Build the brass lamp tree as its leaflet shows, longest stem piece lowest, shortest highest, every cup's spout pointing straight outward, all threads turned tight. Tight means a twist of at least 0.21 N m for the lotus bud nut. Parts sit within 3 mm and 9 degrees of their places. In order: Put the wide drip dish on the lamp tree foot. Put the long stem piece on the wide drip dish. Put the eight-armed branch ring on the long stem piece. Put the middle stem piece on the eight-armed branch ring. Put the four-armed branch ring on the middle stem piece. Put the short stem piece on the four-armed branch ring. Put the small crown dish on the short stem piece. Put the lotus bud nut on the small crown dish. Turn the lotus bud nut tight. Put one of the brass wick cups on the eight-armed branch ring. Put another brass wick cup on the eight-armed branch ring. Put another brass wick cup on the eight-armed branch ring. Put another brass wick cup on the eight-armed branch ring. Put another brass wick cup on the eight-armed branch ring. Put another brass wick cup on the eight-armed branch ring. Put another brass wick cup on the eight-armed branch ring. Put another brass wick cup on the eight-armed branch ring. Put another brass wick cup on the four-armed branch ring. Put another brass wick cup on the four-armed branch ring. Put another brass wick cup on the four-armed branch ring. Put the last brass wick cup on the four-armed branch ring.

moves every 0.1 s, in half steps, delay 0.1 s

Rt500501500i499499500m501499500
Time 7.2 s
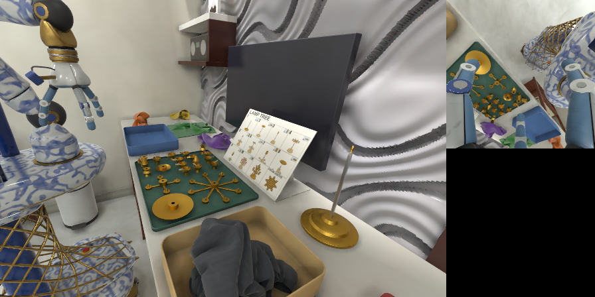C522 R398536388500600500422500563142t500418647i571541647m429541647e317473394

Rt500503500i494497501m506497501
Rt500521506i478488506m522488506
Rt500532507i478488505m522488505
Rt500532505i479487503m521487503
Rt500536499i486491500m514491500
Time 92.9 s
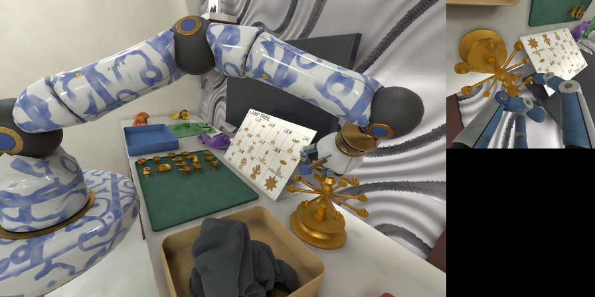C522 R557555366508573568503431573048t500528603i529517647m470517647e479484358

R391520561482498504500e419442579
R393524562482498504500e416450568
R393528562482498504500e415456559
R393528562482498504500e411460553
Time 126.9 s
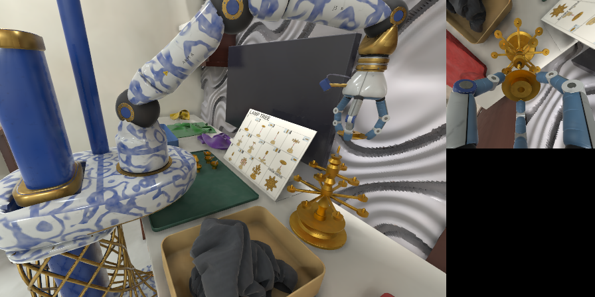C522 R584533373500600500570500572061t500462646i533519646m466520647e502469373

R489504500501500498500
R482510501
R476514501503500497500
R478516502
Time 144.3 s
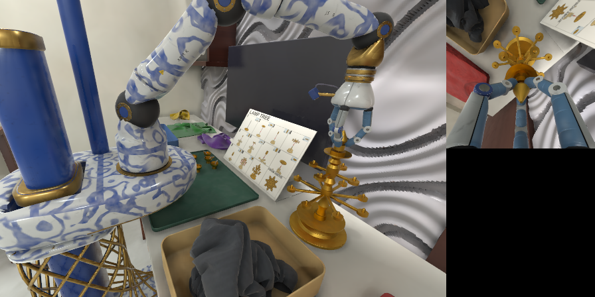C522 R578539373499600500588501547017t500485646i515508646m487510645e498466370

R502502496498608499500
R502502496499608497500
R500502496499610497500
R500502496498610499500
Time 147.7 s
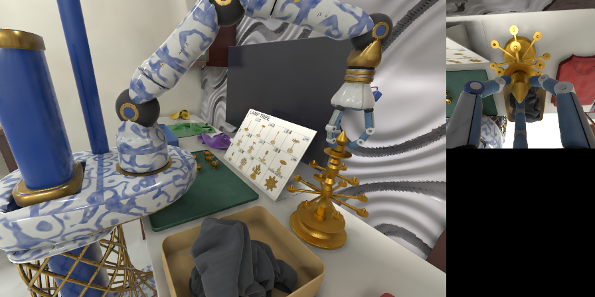C522 R578540373500600500510500401036t500473646i522513646m477513646e498464380

R500500500499398502500
R500500500502398501500
R498500499502396501500
R500500500499396502500e499504476
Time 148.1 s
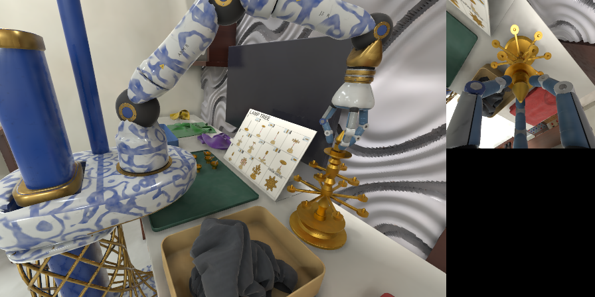C522 R578540373500600500578500437036t500474646i522513646m477513646e498464376

R500500500499398502500
R500500500500398500500
R500500500500396500500
R500500500499396502500
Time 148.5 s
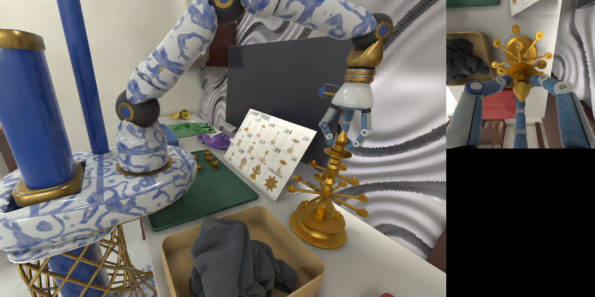C522 R578540373500600499598500521036t500474646i522513646m477513646e497465371

R500500500501398503500
R500500500502398501500
R500500500500398500500
R499500502500398500500
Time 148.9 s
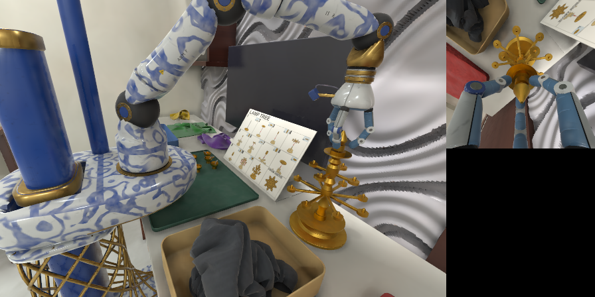C522 R578540373500600500562500578036t500474646i522513646m477513646e498466367

R500500500499398502500
R500500500499398502500e501510477
R500500500500396500500
R500500500500396500500
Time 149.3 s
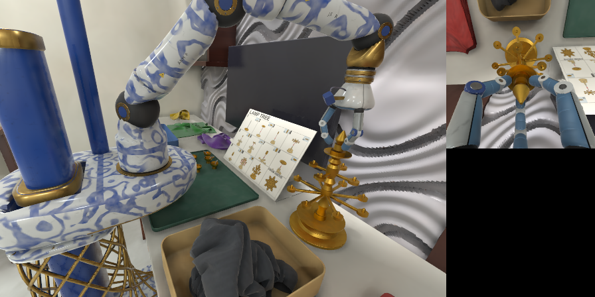C522 R578540373500600499488501599036t500474646i522513646m477513646e498468363

R500500500500398500500
R500500500500398500500
R500500500500398500500
R499500502500396500500
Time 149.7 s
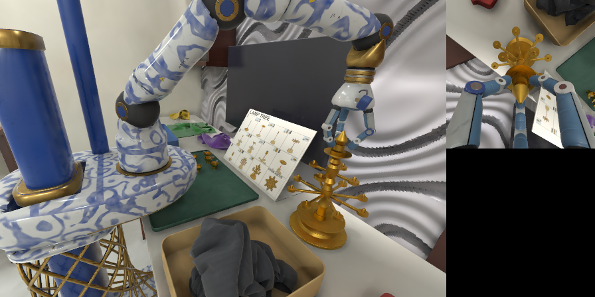C522 R578540373500600500421500562036t500474646i522513646m477513646e498470359

R499498502500402500500e503516477
R500500500500436500500
R501500498
hold
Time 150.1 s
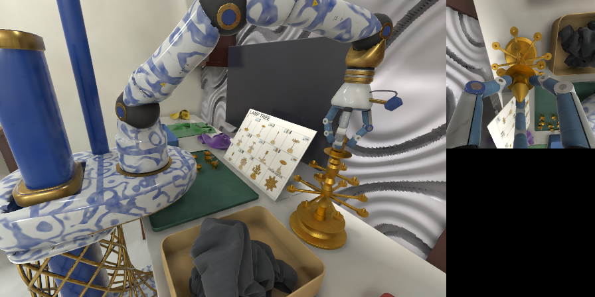C522 R578540373500600499400500508036t500474646i522513646m477513646e498472356

R499500502500500500500
R500500500
Rt500502500i499499500m502500500
R500498500500502500500t500507500i494497500m506497500
R499498502500506500500t500512500i491495500m510495500
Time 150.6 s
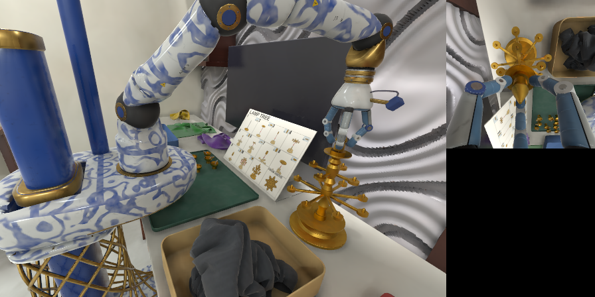C522 R578540373500600499400500509028t500479647i519511646m480511647e498472356

R499500502500508500500i491495500m510494500
R500500500500514500500t500503498i496498498m504497498
R500500500500546500500t500506496i492495495m507496495
R500502500500582500500t500510494i487493492m512492492
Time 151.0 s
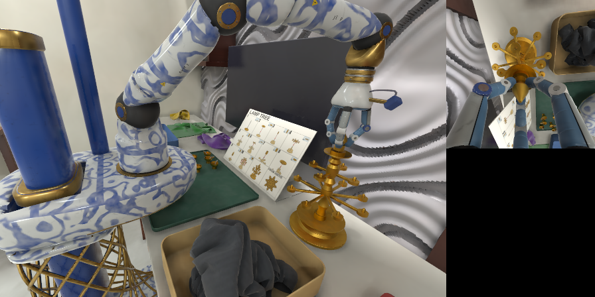C522 R578540373500600499404500527019t500482646i515509646m485510646e498471357

R500500500500598500500t500509496i490494495m510493494
R500500500500602500500t500510495i489494494m510492494
R500500500500604500500
R500500500500604500500
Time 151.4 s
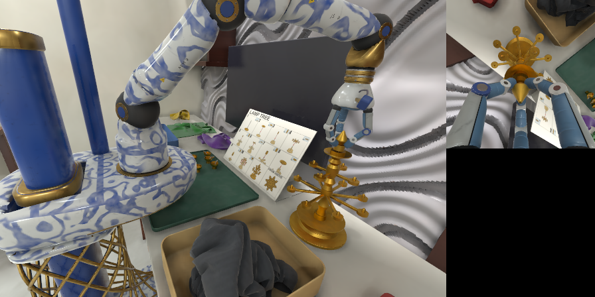C522 R578540373500600500449500586017t500483645i514508645m486509645e498469362

R500500500500604500500
R500500500500602500500
R498500499500602500500e499492513
R498500499500602500500
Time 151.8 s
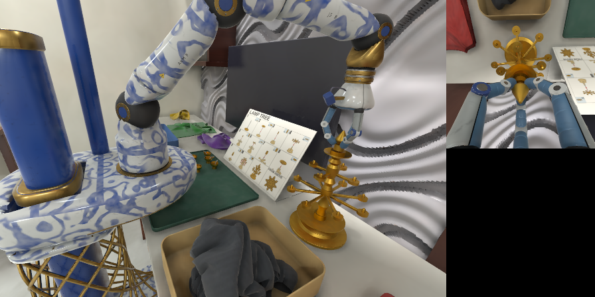C522 R578540373500600500525500597017t500483645i514508645m486509645e498467366

R499500497498604499500t500509496m509491494
R498500499498604499500
R498500499500602500500
R499500497501602498500
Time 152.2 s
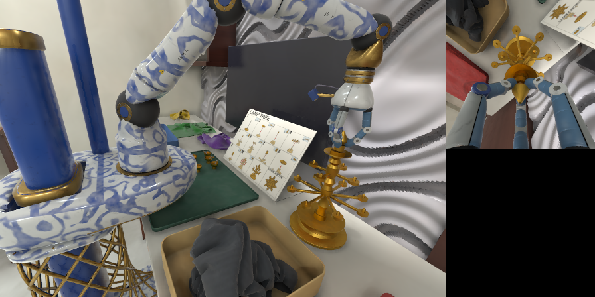C522 R578540373500600499587501550017t500483645i514509645m486509645e498466370

R499500497501604498500
R498498499500604500500
R498500499500602500500
R498500499500602500500e500500511
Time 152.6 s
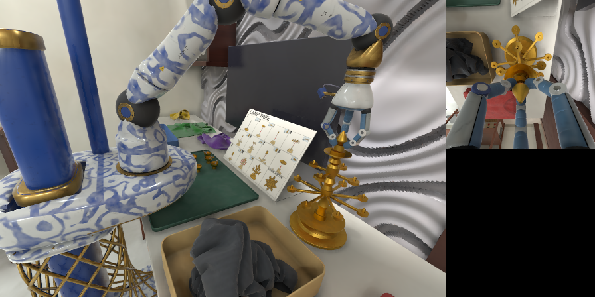C522 R578540373500600500596500473017t500483645i514508645m486509645e498465375

R498498499500602500500
R499500497500604500500i489492494m508490495
R498500499498604499500
R498498499499602497500
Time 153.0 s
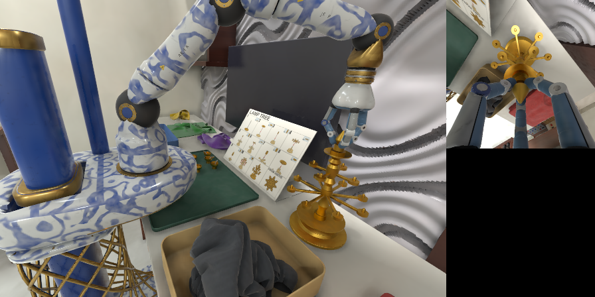C522 R578540373499600500549500413017t500483646i514508645m486509645e498465378

R498500499499602497500
R498500499500602500500
R500500500500604500500
R500500500498604499500
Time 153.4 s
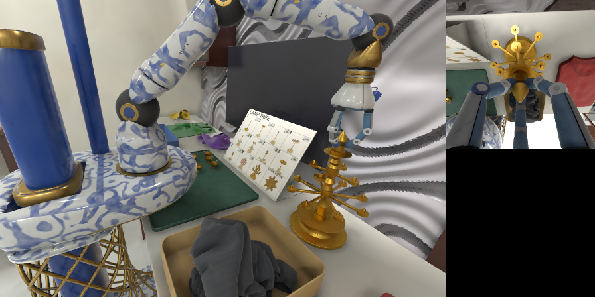C522 R578540373499600500472500404017t500483646i514507645m486508645e499465382

R500500500499602497500
R500500500499602497500e500500511
R500500500500602500500
R500498500500598500500
